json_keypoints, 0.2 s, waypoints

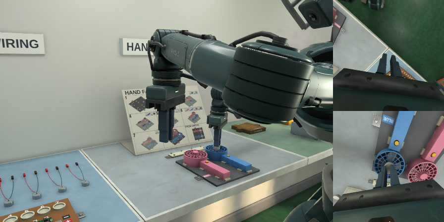R 383 -150 69, 1 1 -100, 1 100 1, 10. L 379 328 234, 1 0 -100, 0 100 0, 12. Base. Camera 119 847 417, 44 -87 -21, -89 -45 1
{"right": {"points": [381.4, -150.8, 188.9, 382.7, -164.9, 68.8, 382.8, -135.0, 69.1]}, "left": {"points": [377.7, 328.0, 353.5, 378.8, 343.8, 233.5, 378.8, 312.2, 233.5]}, "base": [0.0, 0.0, 0.000]}

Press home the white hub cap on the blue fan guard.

{"right": {"points": [381.0, -151.5, 173.9, 381.8, -165.3, 53.8, 382.0, -135.4, 54.1]}, "left": {"points": [379.1, 328.0, 352.7, 380.0, 343.8, 232.8, 379.9, 312.2, 232.7]}}
